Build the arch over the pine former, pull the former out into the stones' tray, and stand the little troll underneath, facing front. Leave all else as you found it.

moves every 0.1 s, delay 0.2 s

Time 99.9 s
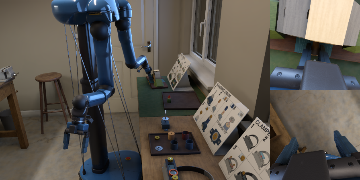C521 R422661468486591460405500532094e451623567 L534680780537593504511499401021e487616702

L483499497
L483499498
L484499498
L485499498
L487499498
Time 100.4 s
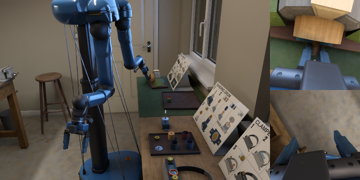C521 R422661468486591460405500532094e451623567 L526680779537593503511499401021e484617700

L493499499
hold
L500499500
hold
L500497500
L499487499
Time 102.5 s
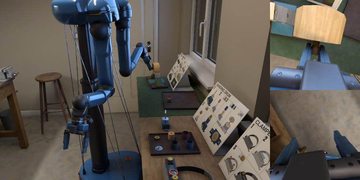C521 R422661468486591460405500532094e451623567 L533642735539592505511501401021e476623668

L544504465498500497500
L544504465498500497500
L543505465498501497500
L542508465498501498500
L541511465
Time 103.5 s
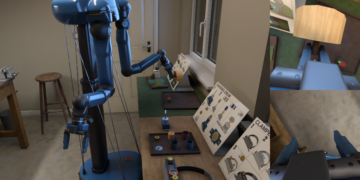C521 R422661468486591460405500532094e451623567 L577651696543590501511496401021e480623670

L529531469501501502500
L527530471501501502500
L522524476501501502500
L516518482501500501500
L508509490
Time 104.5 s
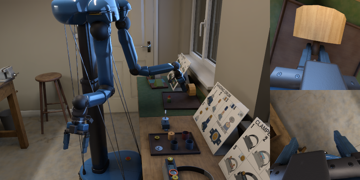C521 R422661468486591460405500532094e451623567 L598672674537593503510500401021e496620669

L501513500
L501518500
L500519500
L500516500
L500510500
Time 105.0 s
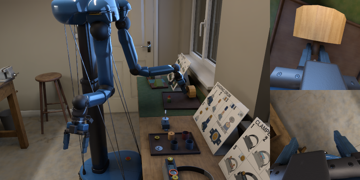C521 R422661468486591460405500532094e451623567 L598678674537593503510500401021e497620669

L500506500
L499505500
hold
hold
hold
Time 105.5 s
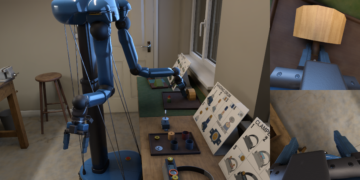C521 R422661468486591460405500532094e451623567 L598684674537593503510499401021e497620670

L500501500500501500517
hold
hold
hold
L500500500
hold
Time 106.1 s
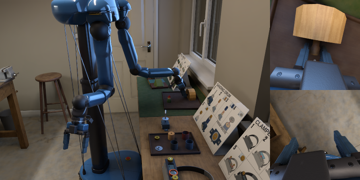C521 R422661468486591460405500532094e451623567 L598684674538593503510499400038e497620670

hold
hold
L494490499498498501500
L489482498495496503500
L486484498491493505500
L485489497487490507500
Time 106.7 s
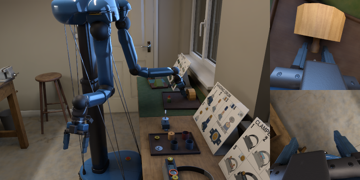C521 R422661468486591460405500532094e451623567 L596681674536593502512497401038e496621670

L485493496486489509500
L486496496486489509508
L487499497486489510500
L488500497486489511500
L488499497487489511500
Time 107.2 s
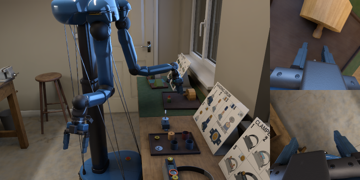C521 R422661468486591460405500532094e451623567 L588677673523596485532478408038e495621671

L488500497488489511500
L488500497488489512500
L488500497488489513500
L488499496488489513500
L487499497489489513500
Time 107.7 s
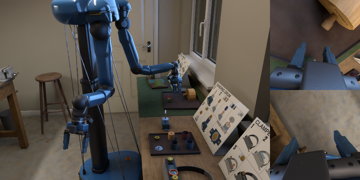C521 R422661468486591460405500532094e451623567 L582677671508594465557468424046e499620674

L488499497490490514500
L488499497490490514500
L488499497490490514500
L488499498490490515500
L488499497491491516500
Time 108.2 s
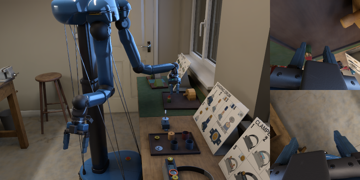C521 R422661468486591460405500532094e451623567 L575676669493585448578472444046e503618677

L488499497491491516500
L489498498492492516500
L489498498492493515500
L491498498494494513500
L493499499496496510500
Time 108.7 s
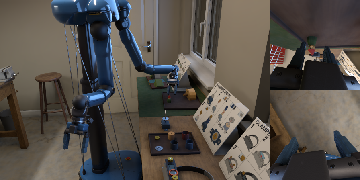C521 R422661468486591460405500532094e451623567 L568676668479571432592491462046e507617680

L496499499498498505500
hold
hold
hold
L499504496
L497509490
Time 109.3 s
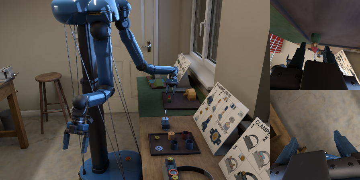C521 R422661468486591460405500532094e451623567 L566675667475564428595500467046e509616682

L496512486
L495513484
L495513484
L496513485499501500500
L497510488
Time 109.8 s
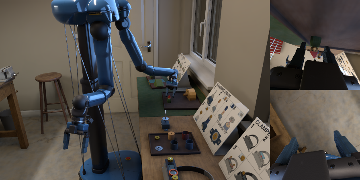C521 R422661468486591460405500532094e451623567 L564680662475564428594500467046e508616680

L498507491500500499500
L499504495
hold
hold
L499499501500500500460
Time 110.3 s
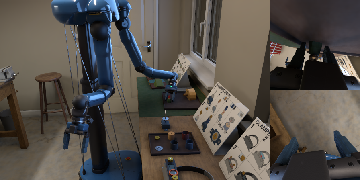C521 R422661468486591460405500532094e451623567 L563685656474564428594500466046e507617678

L500500501500500500460
L500500500500500500460
hold
L500500500500500500465
L500500500
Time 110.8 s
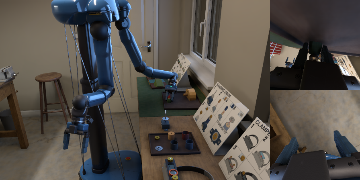C521 R422661468486591460405500532094e451623567 L562685656475564428594499466032e507617678

hold
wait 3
L499488502501499500500
L499476505502498500500
L497474513505494500500
L494478521508490501500
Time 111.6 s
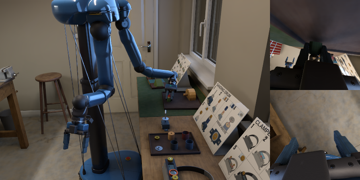C521 R422661468486591460405500532094e451623567 L562682657476565428595500468031e505618677

L493484526509488501500
L494489527509487500500
L495492527509487500500
L494493527509486500500
L493493527508486500500
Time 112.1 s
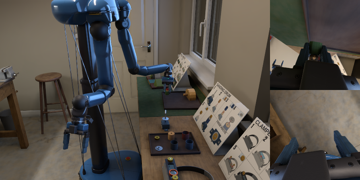C521 R422661468486591460405500532094e451623567 L560672669490576435599503488031e494621676

L492494527507486500500
L492495527507486499500
L491496528506485499500
L491497528506485500500
L491498528505485500500
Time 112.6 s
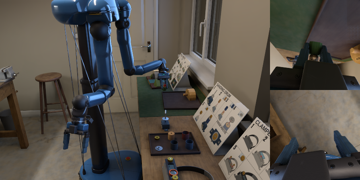C521 R422661468486591460405500532094e451623567 L556669685507584446599502516031e485622674

L491498529505484500500
L489499529505484500500
L489499529504485499500
L489499528503485499500
L489500529503484499500
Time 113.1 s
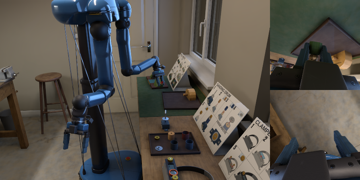C521 R422661468486591460405500532094e451623567 L551668701522588458590498544031e479623672

L488501529503484498500
L488500529502484497500
L488500529501484497500
L489500529501484497500
L489500529501484497500
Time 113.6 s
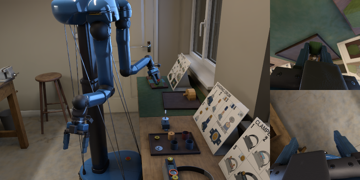C521 R422661468486591460405500532094e451623567 L545668717537588471572493569031e477623670

L489500530500484497500
L489500531500484496500
L489500531499484495500
L489501531498484495500
L489502533498485494500
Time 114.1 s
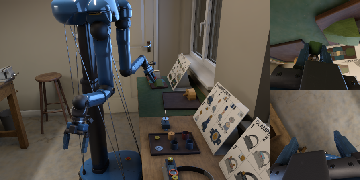C521 R422661468486591460405500532094e451623567 L539668733550585484547489587031e477623670

L489503535498485494500
L490504536498485493500
L491505537497486493500
L491506538496486492500
L491507540496486492500
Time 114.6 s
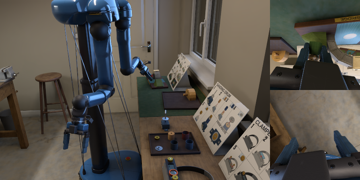C521 R422661468486591460405500532094e451623567 L534670752563577496519490598031e478622676

L491509541496487492500
L492509540496488492500
L494507533496491493500
L496505524497493495500
L497503513
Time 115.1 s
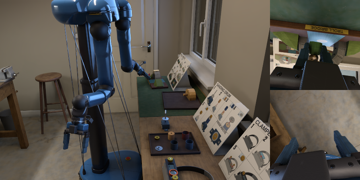C521 R422661468486591460405500532094e451623567 L530674774574567506494498600031e479620691

L499501504500499499500
L500499500
hold
L500501499
L502505500
